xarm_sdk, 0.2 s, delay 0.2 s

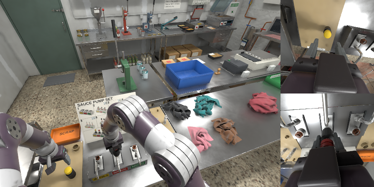R 416 10 967, 0 -1 -100, -15 99 -1, 41. L 403 286 995, 0 0 -100, 2 -100 0, 58. Base. Camera 24 -22 1701, 73 -22 -65, -28 -96 0
right.set_servo_cartesian([416.0, 9.7, 966.6, -179.5, -0.3, -171.3])
right.set_gripper_position(371)
left.set_servo_cartesian([403.4, 285.8, 995.5, -180.0, -0.2, 1.1])
left.set_gripper_position(527)
base.move(0.0, 0.0, 0.0)

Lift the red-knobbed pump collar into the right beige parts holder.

right.set_servo_cartesian([416.5, 9.8, 973.2, -179.5, -0.4, -165.3])
right.set_gripper_position(298)
left.set_servo_cartesian([403.1, 285.7, 995.0, -179.9, -0.2, 1.1])
base.move(-0.2, -0.1, 0.0)
